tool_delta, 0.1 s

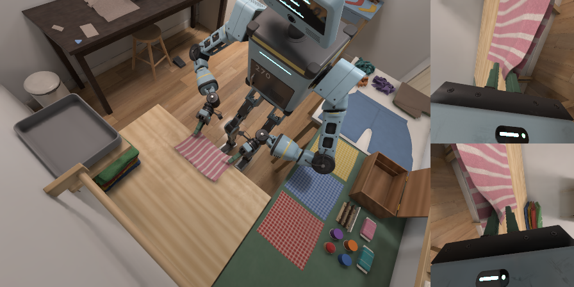R 25 925 555, -40 36 -84, -24 -93 -28, 16. L 210 926 398, -75 36 -55, 22 93 30, 15. Base. Camera 1709, 12 87 47, 99 -14 0

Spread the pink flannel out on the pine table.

R500503500 L500500500500500500501
